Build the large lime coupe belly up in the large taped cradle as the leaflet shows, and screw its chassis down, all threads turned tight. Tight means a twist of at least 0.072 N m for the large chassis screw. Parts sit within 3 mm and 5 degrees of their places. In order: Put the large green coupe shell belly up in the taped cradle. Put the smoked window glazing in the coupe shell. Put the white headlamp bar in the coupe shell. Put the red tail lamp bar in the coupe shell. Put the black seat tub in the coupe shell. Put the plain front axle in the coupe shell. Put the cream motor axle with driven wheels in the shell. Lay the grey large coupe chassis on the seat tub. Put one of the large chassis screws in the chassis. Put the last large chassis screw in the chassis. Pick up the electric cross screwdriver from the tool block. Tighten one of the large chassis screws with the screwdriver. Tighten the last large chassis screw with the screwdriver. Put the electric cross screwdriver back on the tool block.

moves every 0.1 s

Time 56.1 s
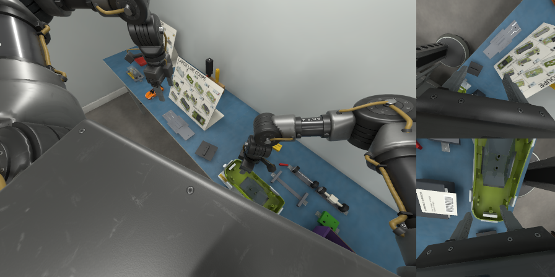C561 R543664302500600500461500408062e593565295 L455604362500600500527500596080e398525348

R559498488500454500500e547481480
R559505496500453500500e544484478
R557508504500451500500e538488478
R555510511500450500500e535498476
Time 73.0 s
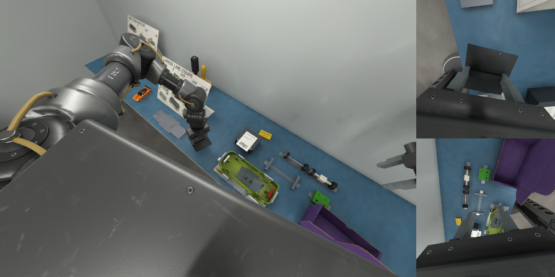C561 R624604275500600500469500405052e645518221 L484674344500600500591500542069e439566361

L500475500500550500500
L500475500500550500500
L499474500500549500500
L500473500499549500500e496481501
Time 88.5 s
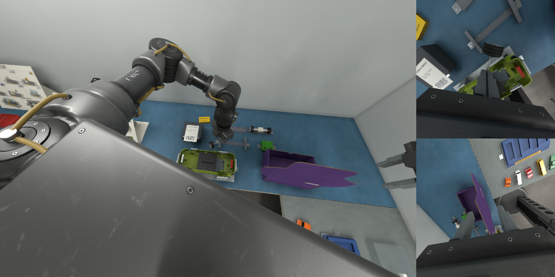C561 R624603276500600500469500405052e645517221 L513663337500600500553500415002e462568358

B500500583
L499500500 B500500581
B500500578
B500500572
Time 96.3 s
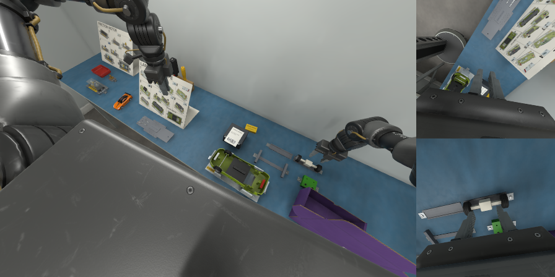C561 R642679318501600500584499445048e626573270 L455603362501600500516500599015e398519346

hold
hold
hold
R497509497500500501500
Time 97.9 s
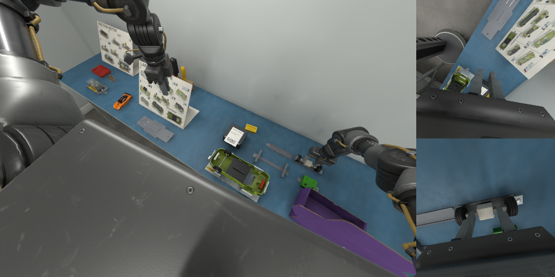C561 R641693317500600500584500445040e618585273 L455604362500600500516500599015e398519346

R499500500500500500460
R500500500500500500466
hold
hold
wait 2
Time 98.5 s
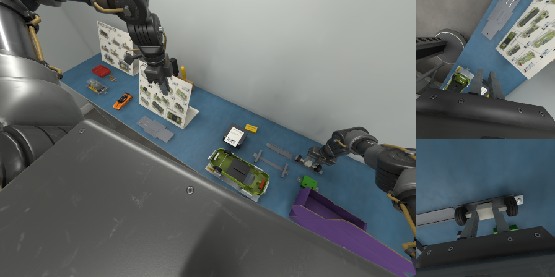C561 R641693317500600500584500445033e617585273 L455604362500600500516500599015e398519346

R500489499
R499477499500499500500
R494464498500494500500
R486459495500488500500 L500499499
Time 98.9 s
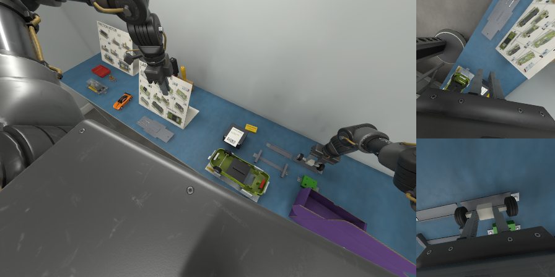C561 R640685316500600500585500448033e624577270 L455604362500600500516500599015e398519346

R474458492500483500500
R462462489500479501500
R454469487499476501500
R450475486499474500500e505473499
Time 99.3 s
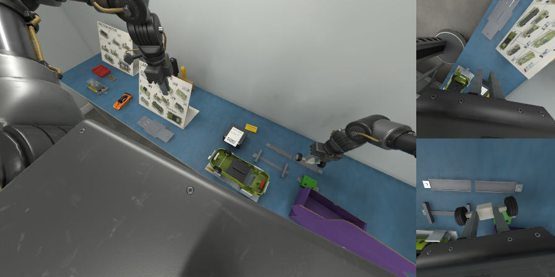C561 R627670313500600500596500473033e633563265 L455603362500600500516500599015e398518346

R447481485499472500500
R445485484500471501500
R445489484500470501500
R446491483500470500500
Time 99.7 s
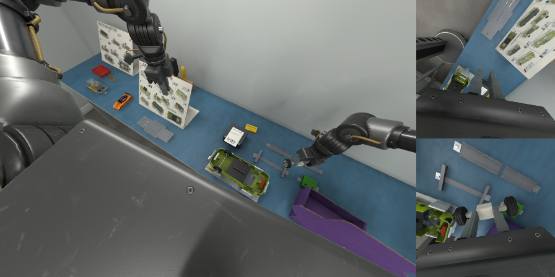C561 R605664307500600501599500512033e632556267 L455604362500600500516500599015e398518346

R445494483499470500500
R445495484499471500500
R445496485500471501500
R445497484500472501500e472499527
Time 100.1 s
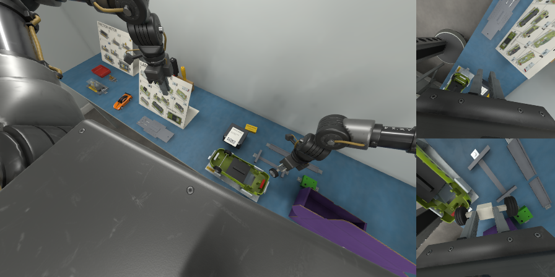C561 R583662300500600500586499552033e625555275 L455603362500600500516500599015e398518346

R445500483500474500500
R446503484500477500500
R450509486500480501500
R459516488499483501500
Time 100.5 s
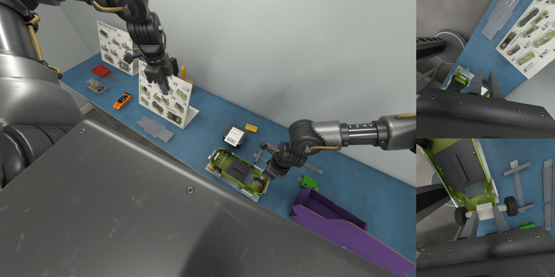C561 R562663294500600501564499577033e611557286 L455603362500600500516500599015e398518346

R474521492499489500500
R487521496500494500500
R497514499
R500506499
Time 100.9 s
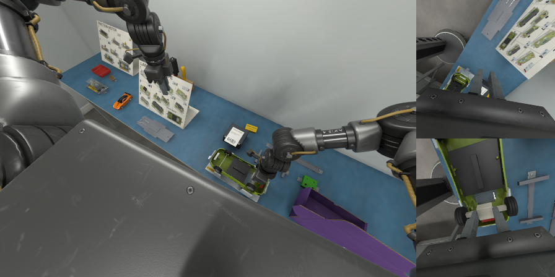C561 R555670292500600500555500583033e605565289 L455603362500600500516500599015e398518346

hold
hold
hold
R501506499
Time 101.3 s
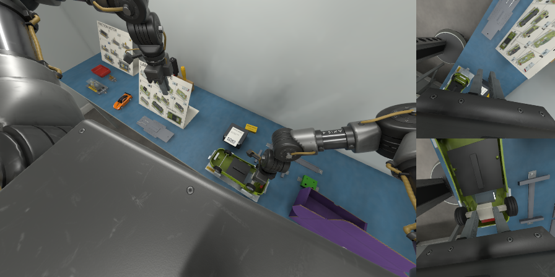C561 R555670292500600500555500583033e605565289 L455603362500600500516500599015e398518346

R502513498500499499500
R503517498e501518495
R501516500e504521492
R500514500e504519492
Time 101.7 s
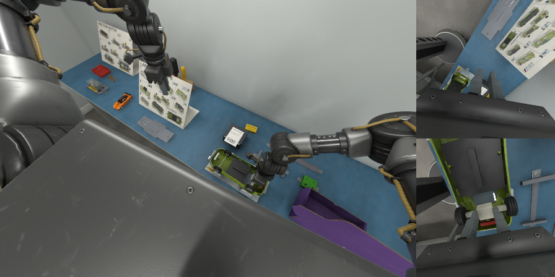C561 R555677292501600500554500584033e605572287 L455603362500600500516500599015e398518346

R500512499e500513496
R500508500
R500505500
R500502500
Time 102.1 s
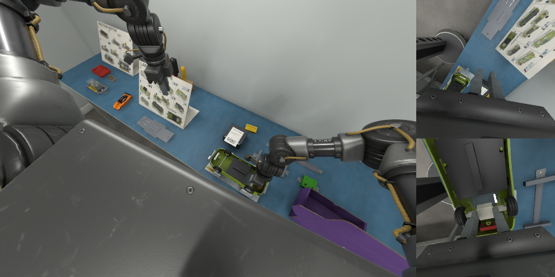C561 R555680292501600500554500584033e605576286 L455603362500600500516500599015e398518346

R500501500
hold
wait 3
R500500501
hold
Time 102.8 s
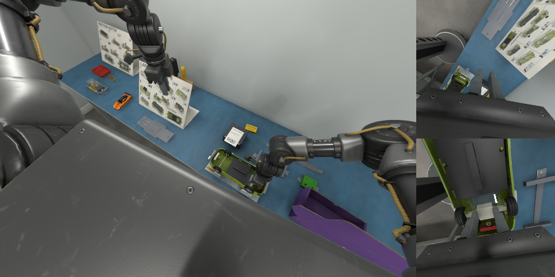C561 R555681292501600500555500584033e605576286 L455603362500600500516500599015e398518346

hold
R500501500500500500512
hold
hold
hold
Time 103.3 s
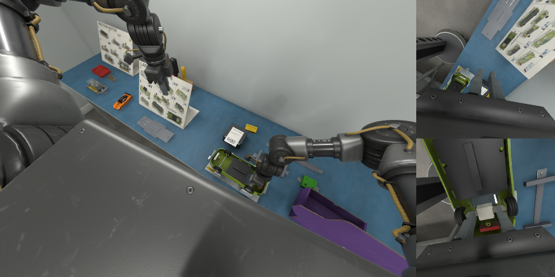C561 R555681292501600499555500584045e605576286 L455603362500600500516500599015e398518346

R500500500
hold
R500493500 L497504501500499500540
R500482500 L492513505500496500540
R502469500500506500500 L486524508500492500540
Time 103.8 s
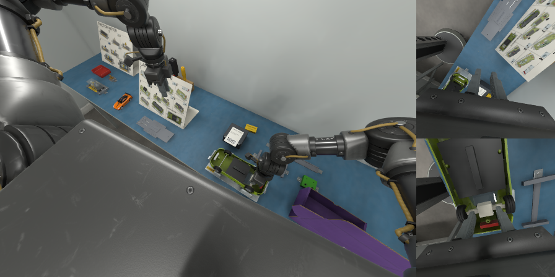C561 R555676292500600500555500584045e605574287 L453607363500600500513500599029e397520346

R506458498500515500500 L480533511500489500540
R515453496500527500500 L476538513500486500540
R525453494500538500500e527463487 L474542515501483500538
R532457492500546500500e534464480 L473544514501480500500
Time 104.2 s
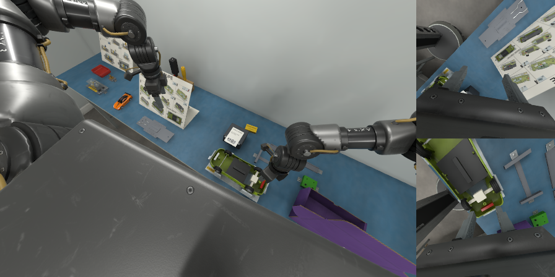C561 R563658290500600500584500554045e614561284 L443623368500600500492500600086e392530346

R534462492500549500500e534468476 L474544514501479500500
R535466492500550500500e532471474 L474545515500478500500e489531498
R534469492499549500500e530472471 L473545516500477500500e489536497
R533471492499549500500e527473470 L472545516501477500500
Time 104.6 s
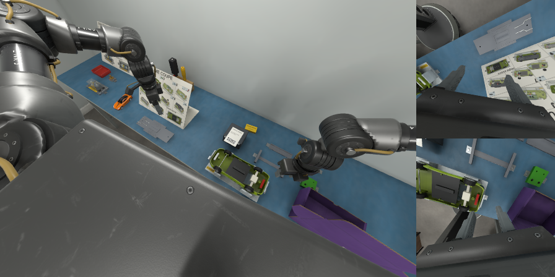C561 R576644287500600500599500489045e626548274 L432641375500600499462501592088e387542346

R532472492499549500500e526474468 L472545516501477500500
R532472492500549500500 L474544515501477500500
R533473492500549500500 L474544515501478500500e499529499
R533474492500549500500 L475545514501479500500e502529501
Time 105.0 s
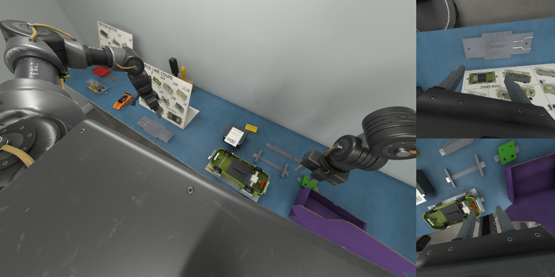C561 R589633284500600500569500428045e636539260 L421659381500600500435500576088e387552345

R532473493499549500500 L474546514501480500500
R532472493499549500500 L478545514501482500500
R534471493499549500500e513480463 L481544512501484500500
R535471491500549499500e511477462 L487538508501488500500
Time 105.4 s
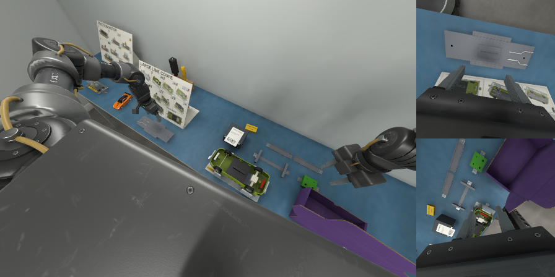C561 R603622281500600500508500400045e643531244 L413677385499600500419500558088e391563347

R537470491500549499500e507473463 L493530504501492500500
R538469491500547500500e505477462 L498519502
R538467491499544500500e505482463 L500509501
R535471491499537500500e502483468
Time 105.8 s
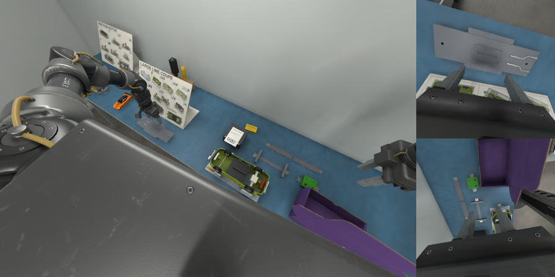C561 R617609277500600500447500415045e646522229 L411684386500600500416499554088e394569348

R529476493500528500500e498482476
R520484495500518500500e499489483
R509492498
R502498500499502499500
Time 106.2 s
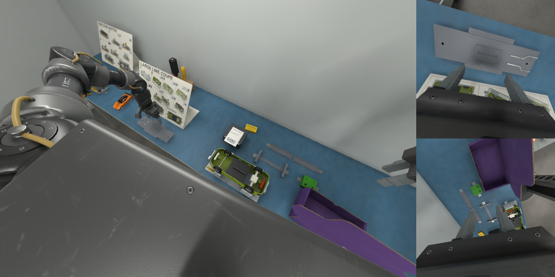C561 R624603276499600500430500429045e646518221 L412684387500600500416499555088e394569348

hold
hold
L496502494499500499500
L492505487
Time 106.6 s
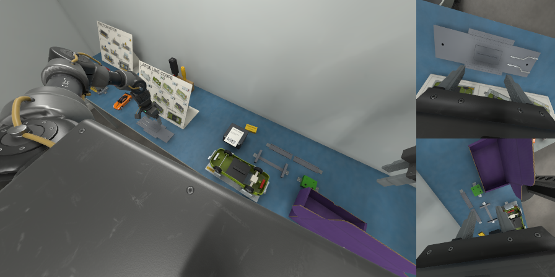C561 R624604276500600499430500429045e645517221 L411685385500600500416500555088e393569347

L489510483
L489514484
L494518490
L498521496
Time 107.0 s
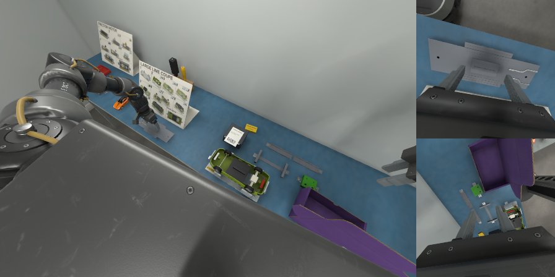C561 R624603276500600499430500429045e646517222 L408691380500600500416501555088e391572345

L501519500
L500516501
L500511500
L500508499
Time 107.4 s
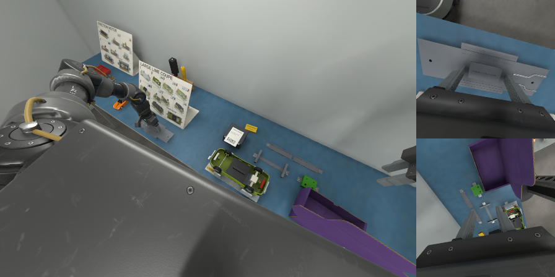C561 R624604276500600499430500429045e645517222 L407697380500600499416501555088e394577345

L500504500
hold
R500500500
L500500500500500500460
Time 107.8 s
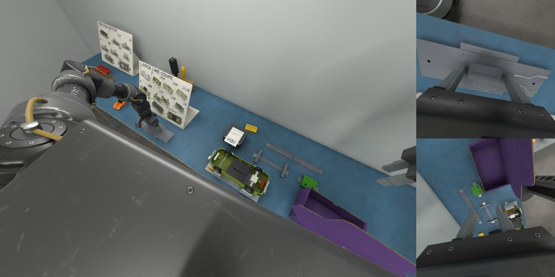C561 R624604276500600499430500429045e645517222 L407698380500600499416501555088e394578345

L500500500500500500460
L499500499500500500460
L499500500500500500460
L499499500500500500490
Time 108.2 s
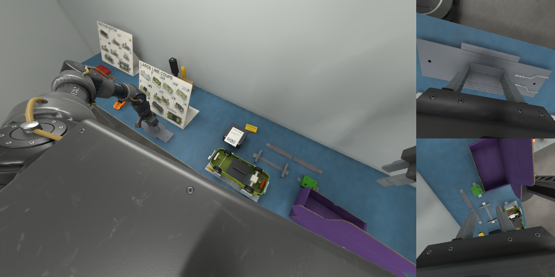C561 R624603276500600499430500429045e645517222 L407698380501600499416501555071e394578345

L500499500500500500490
L500500500500500500490
hold
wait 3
L500489500
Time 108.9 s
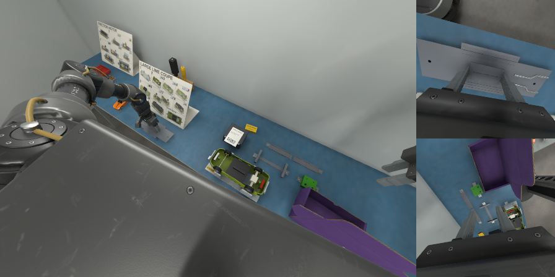C561 R624603276500600499430500429045e645517222 L407698380501600499416501555071e394578345

L501477499500501500500
L506466493500507500500
L513463483499514500500e482470496
L523465472499521500500e483473495
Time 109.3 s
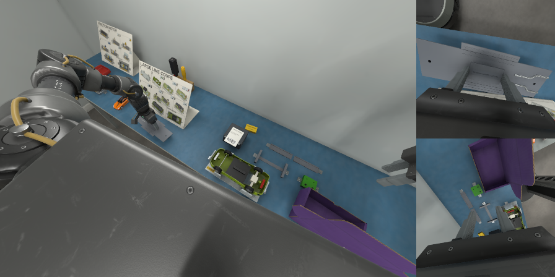C561 R624603276500600499430500429045e646517222 L411684376500600499424501565071e388569344

L530472463500525500500e487480495
L534480458500528500500e493488497
L535486457499529499500e500493501
L537489458499531499500
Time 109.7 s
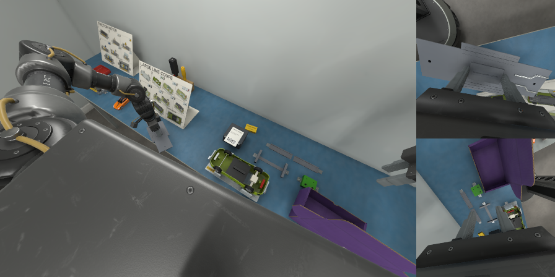C561 R624603276500600499430500429045e645517222 L424677359500600499454501589071e384562343

L539490460499532500500
L542490461500534500500e518507511
L544490464499535500500e526509515
L546490466499536500500
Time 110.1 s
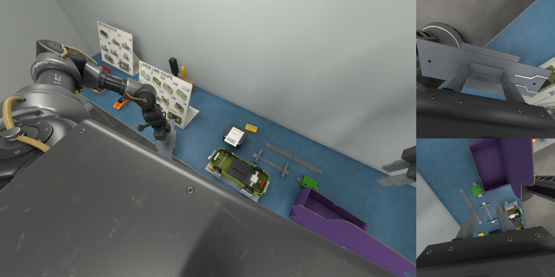C561 R624603276500600499430500429045e645517222 L441673344500600499501501600071e391564347

L547490467499537500500
L547490468500537500500
L548490470500538500500
L550490471500539500500e566504521
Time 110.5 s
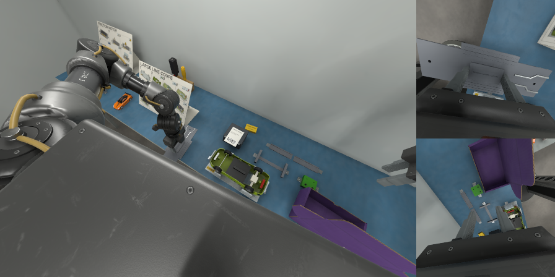C561 R624603276500600499430500429045e645517222 L460669331499600499552501585071e411568356

L549490473499538500500e570502516
L550490473499538500500e574499512
L551490474500537500500
L550490475500536500500
